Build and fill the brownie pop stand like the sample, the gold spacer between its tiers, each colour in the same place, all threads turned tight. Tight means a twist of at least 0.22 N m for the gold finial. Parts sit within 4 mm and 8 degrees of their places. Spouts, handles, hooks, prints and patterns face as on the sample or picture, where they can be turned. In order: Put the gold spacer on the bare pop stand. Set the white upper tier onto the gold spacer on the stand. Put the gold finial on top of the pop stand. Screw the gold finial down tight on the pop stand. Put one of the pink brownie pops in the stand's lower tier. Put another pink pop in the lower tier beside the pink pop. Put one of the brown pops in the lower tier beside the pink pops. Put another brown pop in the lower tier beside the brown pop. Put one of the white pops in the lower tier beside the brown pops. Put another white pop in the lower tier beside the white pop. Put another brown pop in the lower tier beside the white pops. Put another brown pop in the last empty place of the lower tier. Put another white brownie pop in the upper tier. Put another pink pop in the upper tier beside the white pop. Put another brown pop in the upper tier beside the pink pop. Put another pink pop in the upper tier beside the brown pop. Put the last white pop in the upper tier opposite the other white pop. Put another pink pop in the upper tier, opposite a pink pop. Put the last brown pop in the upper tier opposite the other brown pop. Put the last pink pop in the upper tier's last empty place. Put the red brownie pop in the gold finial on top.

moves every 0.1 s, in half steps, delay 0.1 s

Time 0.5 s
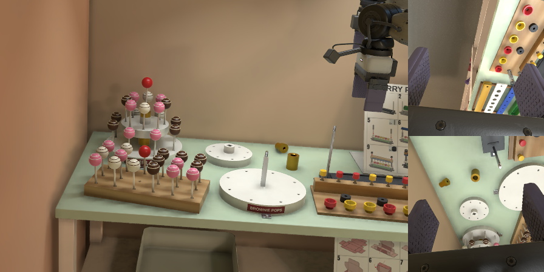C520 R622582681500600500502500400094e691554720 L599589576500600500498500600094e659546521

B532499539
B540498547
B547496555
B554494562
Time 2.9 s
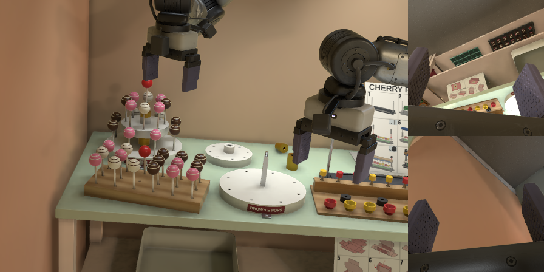C520 R492582561500600500579500439094e505554640 L560589478500600500421500561094e641546491

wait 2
E499500
E484502
E456507
E421513
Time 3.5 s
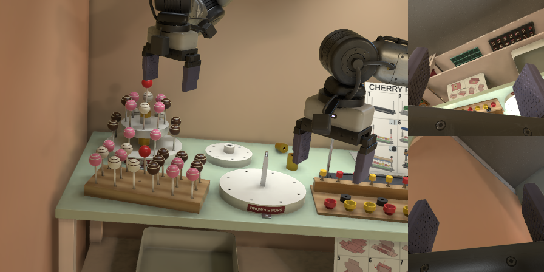C520 R492582561500600500579500439094e505554640 L560589478500600500421500561094e641546491

E390518
E373520
E372520
E388517
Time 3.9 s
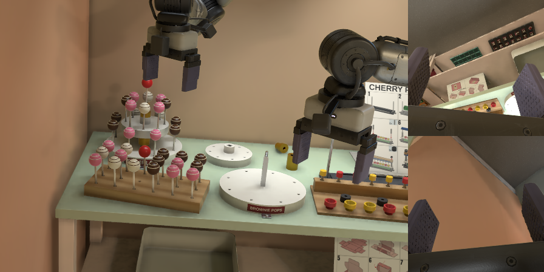C520 R492582561500600500579500439094e505554640 L560589478500600500421500561094e641546491

E420512
hold
hold
hold
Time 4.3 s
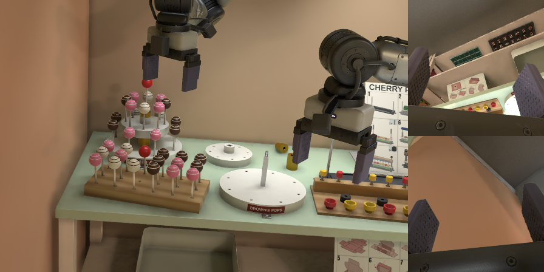C520 R492582561500600500579500439094e505554640 L560589478500600500421500561094e641546491

hold
hold
hold
hold
R511504514503498498460e492490514
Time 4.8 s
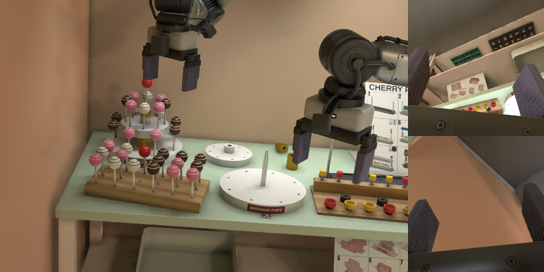C520 R492582561500600500579500439094e505554640 L560589478500600500421500561094e641546491

R522512531505494497460e484478534
R537526555508494497460e480468558
R552540571508494497462e494474573
R560548580507494496500
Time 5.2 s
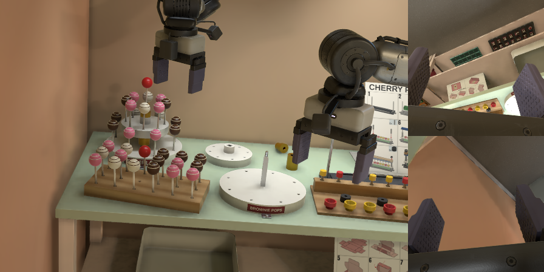C520 R499586571501600505582502442072e503549650 L560589478500600500421500561094e641546491

R563550581506494494500
R560550580508494495500
R559548581510494496500
R559548581510494496500
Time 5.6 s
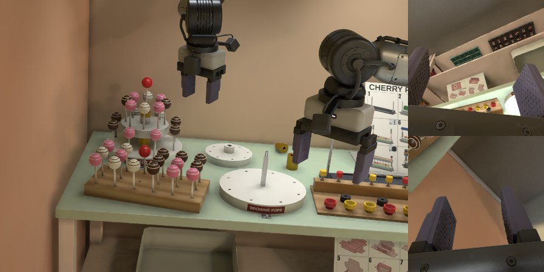C520 R510596586504599510584502446052e506548662 L560589478500600500421500561094e641546491

R562550582508494495500
R560550580508494495500
R560548580508492495500
R560548580508492495500
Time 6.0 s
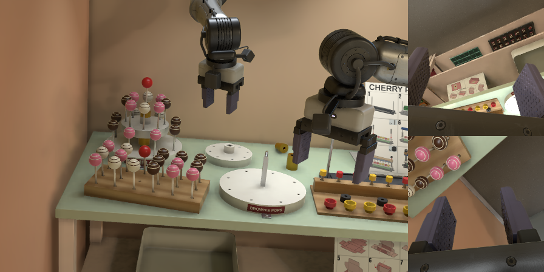C520 R525607605507598517587502450052e511544677 L560589478500600500421500561094e641546491

R562550582510494496500e530494547
R559550581510494496500e532498543
R560550580508494495500
R559548581508494495500
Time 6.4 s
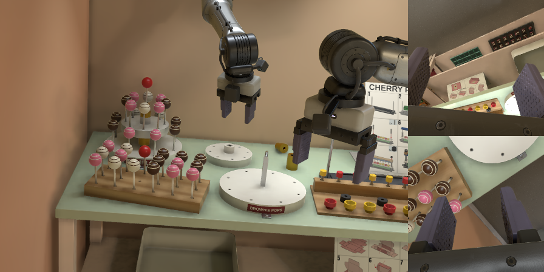C520 R537618622509597523589502455052e517543686 L560589478500600500421500561094e641546491

R562548582510492496500
R560548580510492496500
R560548580508494495500
R559548581508494495500
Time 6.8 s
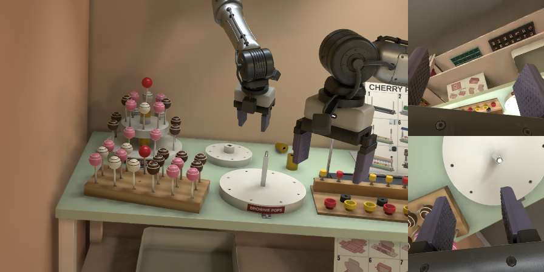C520 R548627637510595529591503459052e521542690 L560589478500600500421500561094e641546491

R560548583510492496500
R560548580510492496500
R560550580508494495500
R560548580508494495500
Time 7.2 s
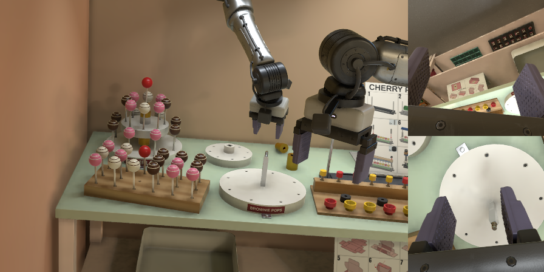C520 R562639656512592537593502465052e530544696 L560589478500600500421500561094e641546491

R560548580508494495500
R562548582508494497500
R559548581508494497500
R558548579507494496500
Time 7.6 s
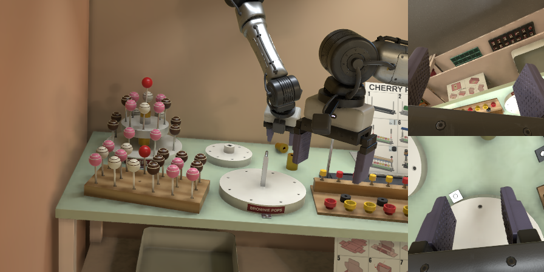C520 R575649673513590543595501469052e539546699 L560589478500600500421500561094e641546491

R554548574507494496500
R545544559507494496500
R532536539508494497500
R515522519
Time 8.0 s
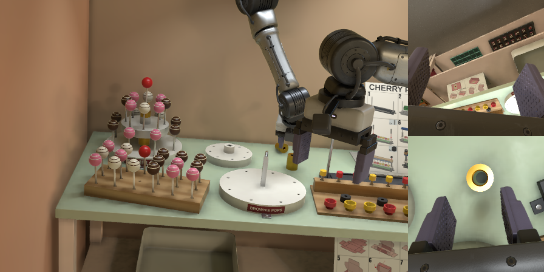C520 R585658686513587548596500473052e548551699 L560589478500600500421500561094e641546491

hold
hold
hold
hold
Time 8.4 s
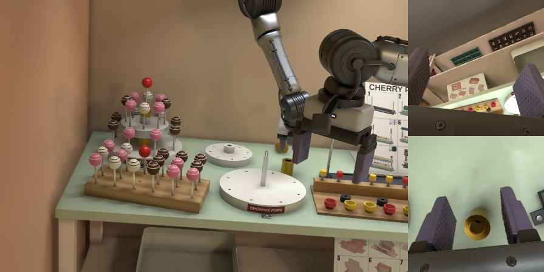C520 R585659687513587548596500474052e549551698 L560589478500600500421500561094e641546491

R495494492
R491490482
R482492461
R478496447
R478504450
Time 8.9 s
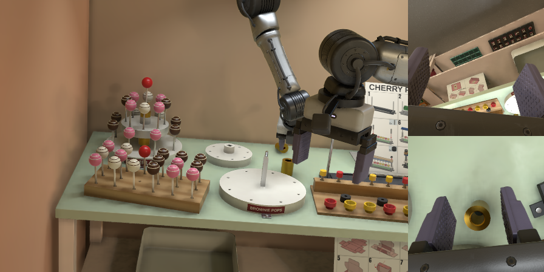C520 R583658683513587548596500474052e547551698 L560589478500600500421500561094e641546491

R484510463
R493510481
hold
hold
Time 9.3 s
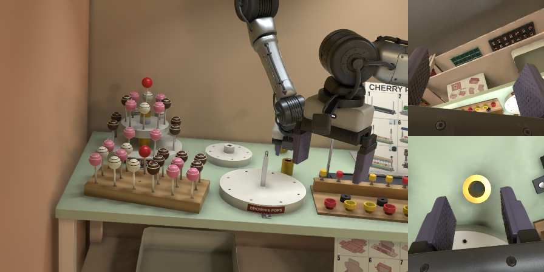C520 R580659675513586548596500474052e546554694 L560589478500600500421500561094e641546491

hold
hold
R503522508
R504546517
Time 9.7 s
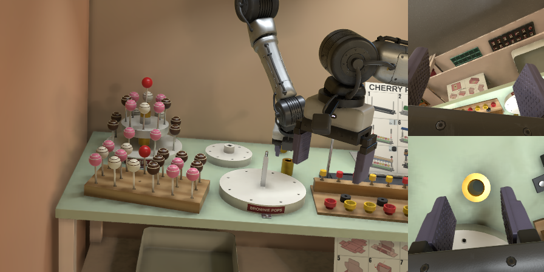C520 R580661675513587548596500474052e547555694 L560589478500600500421500561094e641546491

R506556517
R504550514
R501530509
R500510504
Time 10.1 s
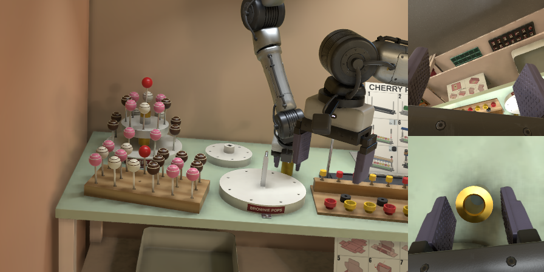C520 R581671678513586549596500474052e551560690 L560589478500600500421500561094e641546491

hold
R502500499500500500475
hold
R500500500
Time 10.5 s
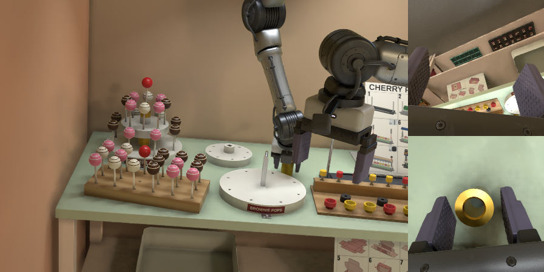C520 R581671679513586549596500474052e552560690 L560589478500600500421500561094e641546491

hold
hold
hold
hold
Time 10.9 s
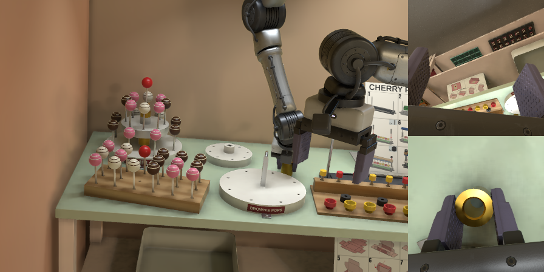C520 R581671678513586549596500474033e552560690 L560589478500600500421500561094e641546491

hold
hold
R500500500500500500490
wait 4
R500474500500502500500
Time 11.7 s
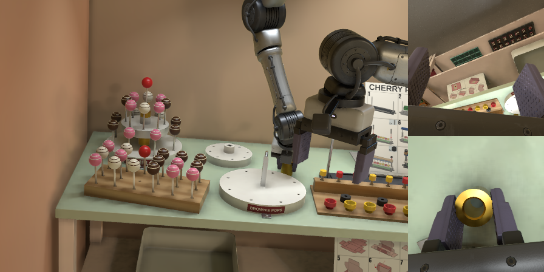C520 R581671678513586549596500474033e552560690 L560589478500600500421500561094e641546491

R500446500500506500500
R499418503500518500500
R502404499500530500500e455436545
R500398496500536500500
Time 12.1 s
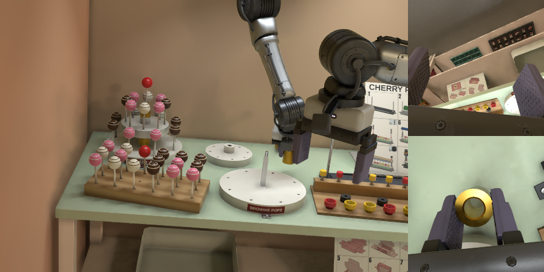C520 R581658678517587547594500465033e548554696 L560589478500600500421500561094e641546491

R494402487500538500500
R484422467501538497500
R470444446501538497500
R455468422500538500500
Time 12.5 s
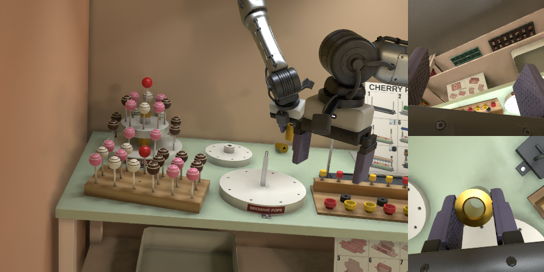C520 R579640674529586541581500442033e538541703 L560589478500600500421500561094e641546491

R446482411500538500500
R443490403500538500500
R442492404500538500500
R446492408500534500500
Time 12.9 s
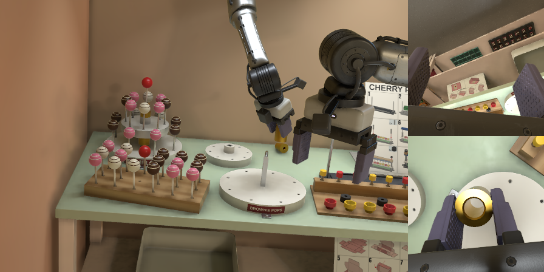C520 R566636653540586530559500420033e532542698 L560589478500600500421500561094e641546491

R449494416500530500500
R460500438500524500500
R476508463500520500500
R492508484500512500500
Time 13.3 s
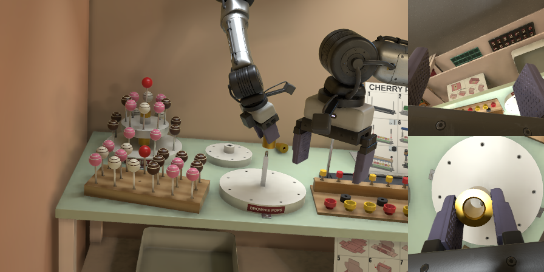C520 R558636639546586522544500410033e531546694 L560589478500600500421500561094e641546491

hold
hold
hold
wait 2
R500514500
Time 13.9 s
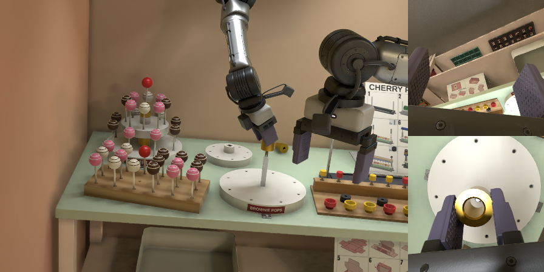C520 R558636639546586521542500409033e531547694 L560589478500600500421500561094e641546491

R498528501
R499544498
R499554498
R500568500
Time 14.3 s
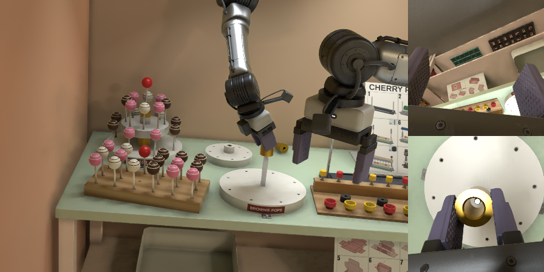C520 R558643639546586521542500409033e534552691 L560589478500600500421500561094e641546491

R500574500
R500570500
R500562500
R500546500
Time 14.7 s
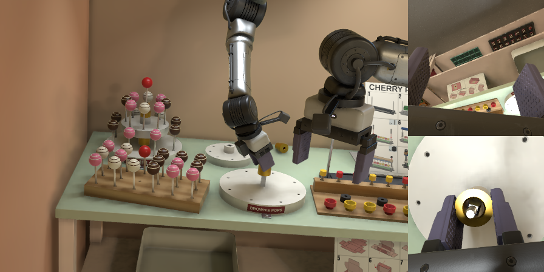C520 R558656639546586521542500409033e538558686 L560589478500600500421500561094e641546491

R499532498
R500516500
hold
hold
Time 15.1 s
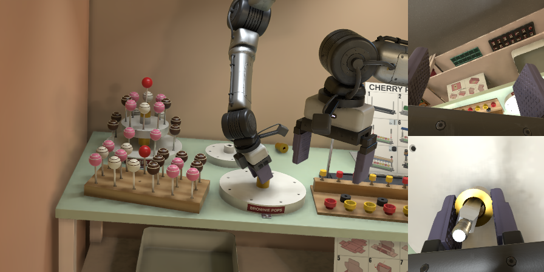C520 R558664639546586521542500409033e541562682 L560589478500600500421500561094e641546491

R500500500500500500517
hold
hold
hold
hold
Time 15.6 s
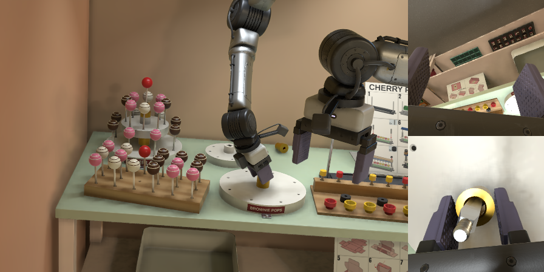C520 R558664639546586521542500409049e541562682 L560589478500600500421500561094e641546491

hold
R498486501500502500500
R500458500501506502500
R498434501502514506500
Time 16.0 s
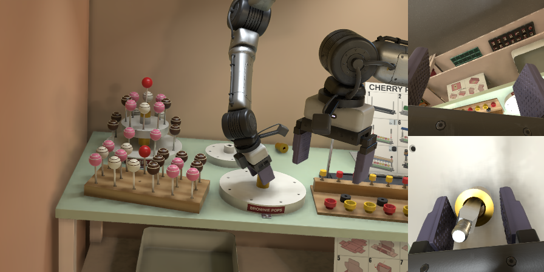C520 R558663638546586521541500409050e540561683 L560589478500600500421500561094e641546491

R497422499502526511500
R499424503503534512500
R496434509504536514500
R493448523504534514500
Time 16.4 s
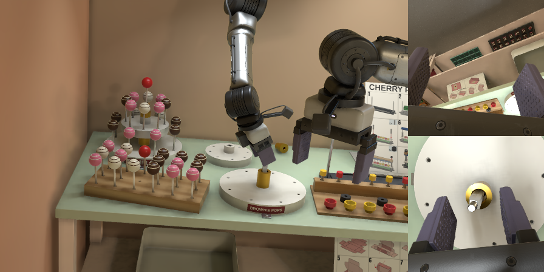C520 R557648639543589515526504403050e538552693 L560589478500600500421500561094e641546491

R487466539504536514500
R483486556503536512500
R481502567503536512500
R479510575504534514500
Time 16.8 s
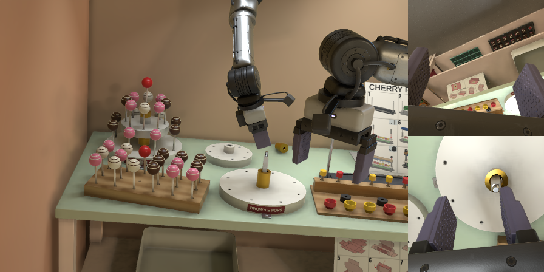C520 R555640646537593507500508400050e539542702 L560589478500600500421500561094e641546491

R477514579504534514500
R477514579504534514500
R476514577504536514500
R477514576504536514500
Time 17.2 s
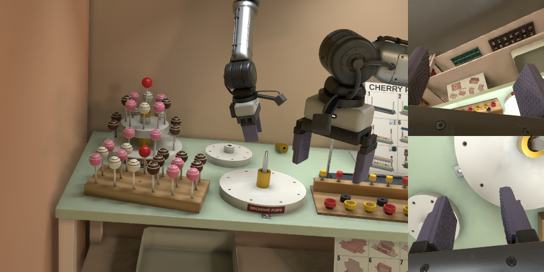C520 R550643664528596501471509405050e545531711 L560589478500600500421500561094e641546491

R478514578506534513500
R477514579504534514500
R477514579505534516500
R477516576505536516500
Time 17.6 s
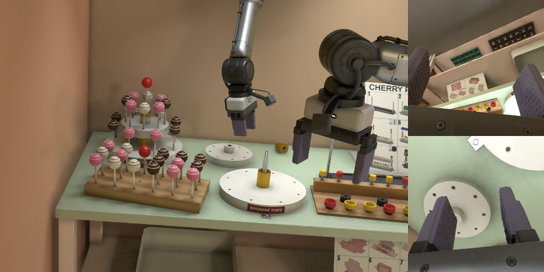C520 R545646680518598498447508416050e552527716 L560589478500600500421500561094e641546491

R480518572504534514500
R479526563504534514500
R483538551504534514500
R490552533504534514500
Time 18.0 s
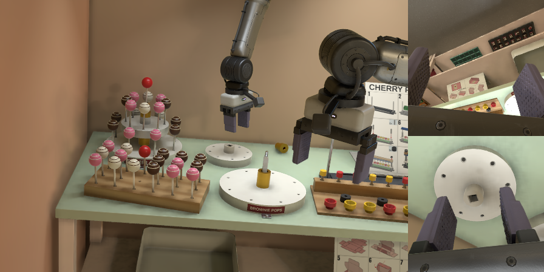C520 R540651695507600498427504432050e560530716 L560589478500600500421500561094e641546491

R495558518505530511500
R497548507503520508500
R498524501
R498506501501502502500
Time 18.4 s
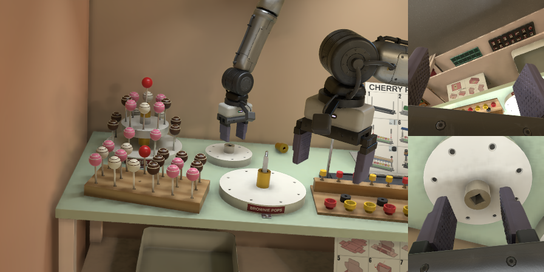C520 R539661698500600499415500447050e566539712 L560589478500600500421500561094e641546491

hold
hold
R495516508
R491534515
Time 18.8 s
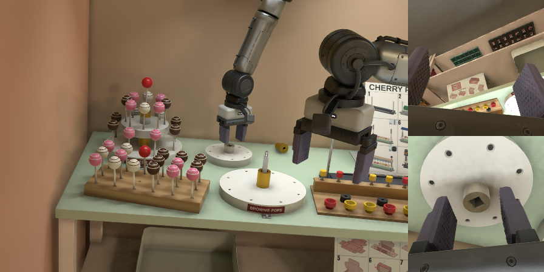C520 R539661699500600500415500447050e565540711 L560589478500600500421500561094e641546491

R490542514e468530475
R495538508e472528475
R499524506
hold
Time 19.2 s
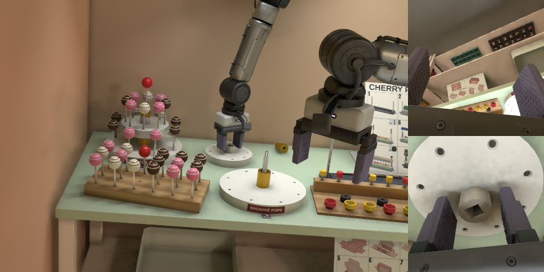C520 R538670701500600500415500447050e560545706 L560589478500600500421500561094e641546491

hold
R500500500500500500476
hold
hold
hold
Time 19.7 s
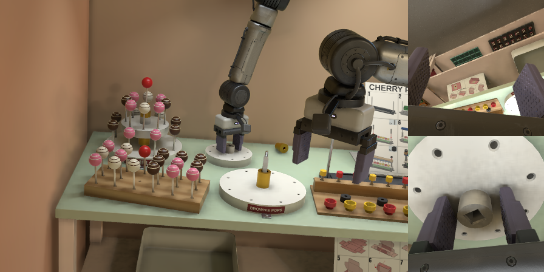C520 R538670701500600500415500447050e560545706 L560589478500600500421500561094e641546491

hold
hold
hold
hold
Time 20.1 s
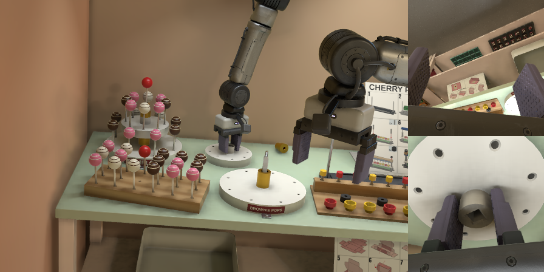C520 R538670701500600500415500447033e560545706 L560589478500600500421500561094e641546491

hold
R500500500500500500490
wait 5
R500476500500502500500
R500448500500504500500
R499420503500512500500
R500406500500522500500
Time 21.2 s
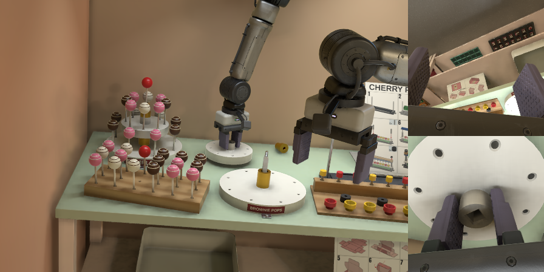C520 R538665701500600500415500448033e562541710 L560589478500600500421500561094e641546491

R501410494500526500500
R503422486500524500500e566458525
R507428474498524501500e615492502
R516430459498530501500e637514481
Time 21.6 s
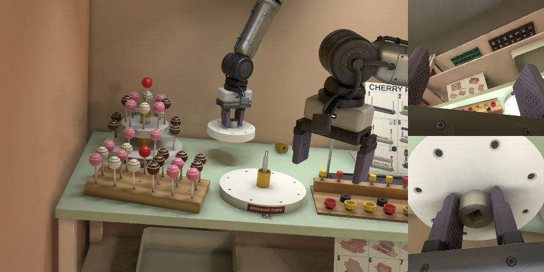C520 R538645699500600500406500465033e578528717 L560589478500600500421500561094e641546491

R523438440500534500500e636530461
R526458417500534500500e626558434
R530478402500532500500e616574414
R534494398500530500500e588568415
